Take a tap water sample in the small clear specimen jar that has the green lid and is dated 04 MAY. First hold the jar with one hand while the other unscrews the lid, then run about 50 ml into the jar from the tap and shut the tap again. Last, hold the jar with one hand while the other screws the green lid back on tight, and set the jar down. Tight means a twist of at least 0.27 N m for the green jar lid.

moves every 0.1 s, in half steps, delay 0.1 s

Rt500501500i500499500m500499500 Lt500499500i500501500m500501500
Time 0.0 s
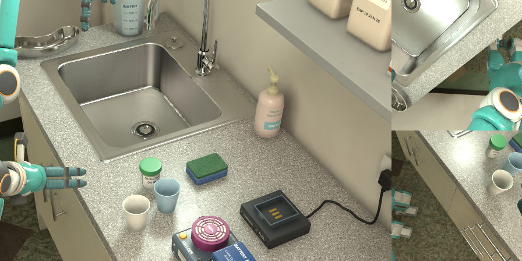C539 R434714475520567572598482490126t500425646i512574647m488574647e401734393 L447683592499600500473500404126t500575645i512426647m488426647e389661619

R505504507500504500500t500509500i500491500m500491500 L498510496497504500500t500491500i500509500m500509500
R511512518500508500500t500512500i500488500m500488500 L497524489493512502500t500488500i500512500m500512500e518528533
R521522539499516501500t500511500i500489500m500489500 L495548482483524504500t500489500i500511500m500511500
R532534560499526501500t500508499i500490499m500490499 L493572472475536504500t500492500i500511500m500511500
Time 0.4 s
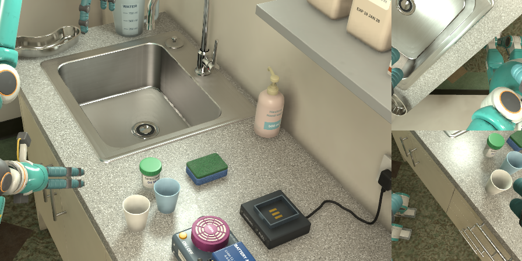C539 R436716479524567570597482484108t500437646i512562647m488562647e403734394 L446688589498600494464494407109t500564646i512438647m488438647e392667626

R540542575499534501500t500506500i500489500m500489500 L490590464468544503500t500493500i500511500m500511500e523578570
R543546580499538501500t500506500i500489500m500489500 L487598458465548500500t500494500i500511500m500511500e502570557
R544548582497540500500t500506500i500488500m500488500 L487600455464550494500t500494500i500511500m500511500e482556543
R544548579497538500500t500507500i500489500m500489500 L488598457463548490500t500494500i500511500m500511500e470540530
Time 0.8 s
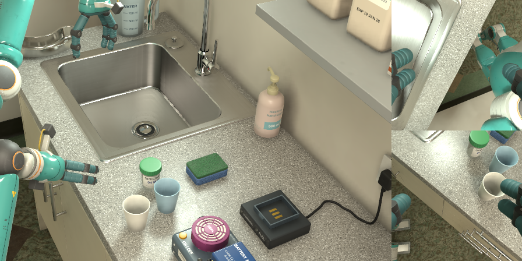C539 R446726495540569560590483459087t500444646i512549647m488549647e412731402 L444709580492595471434473430088t500556646i512451647m488451647e393681638

R541546576501538499500t500508500i500496500m500496500 L498588455468548487500t500493500i500504500m500504500
R537548572506538497500t500509500i500496500m500496500 L515578448480552484500t500492500i500504500m500504500
R532548562511536491500t500509500 L534562442492558479500t500491500i500503500m500503500
R528546550516532485500t500499500i500496500m500496500 L553544437505562477500t500501500
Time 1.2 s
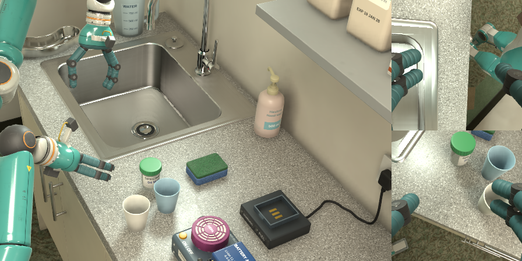C539 R454736511557566549575483436071t500454646i512542647m488542647e421733416 L446726568488591460410473466073t500547646i512457647m488457647e400689641

R520544540522530482500t500497500i500499500m500499500 L563530438513562474500t500502500i500501500m500501500
R516544536523528481500t500502500 L567526436516562474500t500497500i500501500m500501500e663572446
R513544536525528479500 L569524433517564475500e647554423
R514544538526530478500 L571524429519568477500
